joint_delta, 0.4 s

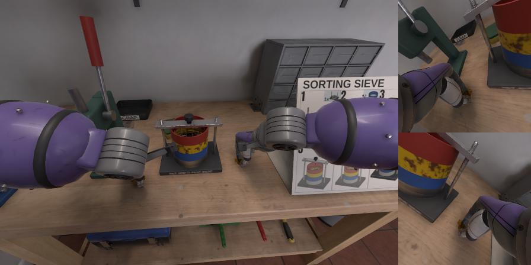R joints 125 56 -104 122 -129 65 -107, 518 -163 15, 0 0 -100, 100 8 0, 4, tips 15 32 124, 16 60 126, 7 44 66, -10 41 59. L joints 131 40 -111 129 57 -95 126, 463 147 15, -1 0 -100, -82 -57 0, 4, tips 15 -33 125, 16 -60 125, 7 -45 62, -10 -43 56. Torso joints 374. Base. Head -4 38. Camera 189 -6 386, 79 -6 -61, -7 -100 0

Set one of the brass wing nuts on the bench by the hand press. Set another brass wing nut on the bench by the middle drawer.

R513502508503520510491506t500495500i499506500m500500500r500500499 L512503512503518492492506t500505500i499495500m500500501r500500501 B500500500
